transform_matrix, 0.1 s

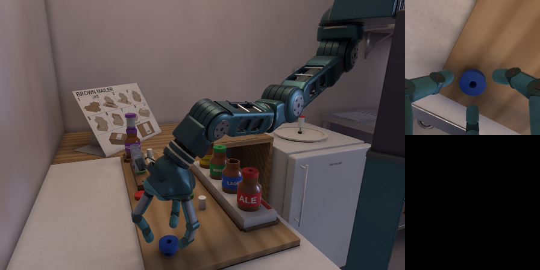R 182 658 974, 4 6 -100, -48 -87 -7, 58, tips 0 -37 152, 33 19 153, -33 19 153. Base. Camera -162 963 1314, 62 -73 -28, -77 -64 0
matrix: 0.875 -0.483 0.038 0.182 -0.484 -0.873 0.059 0.658 0.005 -0.070 -0.998 0.974; gripper: 0.058; thumb: 0.000 -0.037 0.152; index: 0.033 0.019 0.153; middle: -0.033 0.019 0.153
base: 0.000 0.000 0.000

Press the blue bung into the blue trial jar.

matrix: 0.875 -0.483 0.038 0.182 -0.484 -0.873 0.060 0.659 0.004 -0.071 -0.997 0.970; thumb: 0.000 -0.036 0.152; index: 0.034 0.019 0.153
